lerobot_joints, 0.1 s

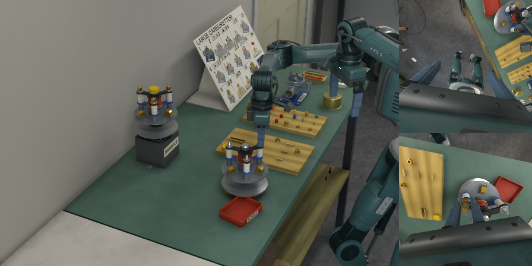R joints 82 32 -77 93 -96 99 82, 486 -129 169, 0 0 -100, 37 93 0, 23. L joints 133 32 -95 106 130 -97 76, 340 93 393, 0 0 -100, 0 -100 0, 110. Torso joints 430. Base. Camera 1136 1393 1198, -24 -82 -52, -96 29 -2
{"right_j1.pos": 82.0, "right_j2.pos": 31.9, "right_j3.pos": -77.0, "right_j4.pos": 93.3, "right_j5.pos": -96.2, "right_j6.pos": 99.2, "right_j7.pos": 82.2, "right_grip.pos": 21, "left_j1.pos": 133.0, "left_j2.pos": 32.0, "left_j3.pos": -94.6, "left_j4.pos": 106.4, "left_j5.pos": 130.2, "left_j6.pos": -97.2, "left_j7.pos": 75.6, "left_grip.pos": 100, "t1.pos": 429.6, "forward.pos": 0.0, "left.pos": 0.0, "turn_left.pos": 0.0}

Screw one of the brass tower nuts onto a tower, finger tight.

{"right_j1.pos": 82.5, "right_j2.pos": 32.2, "right_j3.pos": -77.7, "right_j4.pos": 93.4, "right_j5.pos": -95.6, "right_j6.pos": 98.7, "right_j7.pos": 53.1, "right_grip.pos": 21, "left_j1.pos": 133.0, "left_j2.pos": 32.0, "left_j3.pos": -94.5, "left_j4.pos": 106.4, "left_j5.pos": 130.2, "left_j6.pos": -97.2, "left_j7.pos": 75.6, "left_grip.pos": 100, "t1.pos": 429.6, "forward.pos": -0.1, "left.pos": 0.0, "turn_left.pos": 0.0}
